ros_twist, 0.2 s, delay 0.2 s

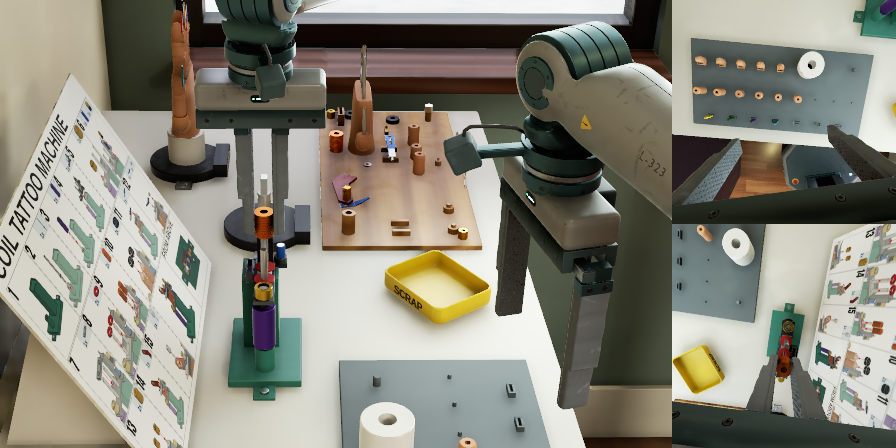R 717 -93 168, 0 0 -100, 97 -23 0, 20. L 528 196 178, 0 0 -100, 0 -100 0, 128. Base. Camera 914 925 767, -23 -83 -50, -97 25 1

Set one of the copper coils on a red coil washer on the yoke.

right_twist: {linear: {x: 0.001, y: -0.003, z: -0.015}, angular: {x: 0.00, y: 0.00, z: 0.00}}
right_gripper: {position: 0.000}
left_twist: {linear: {x: 0.000, y: 0.000, z: 0.000}, angular: {x: 0.00, y: 0.00, z: 0.00}}
left_gripper: {position: 0.128}
cmd_vel: {linear: {x: 0.000, y: 0.000}, angular: {z: 0.00}}
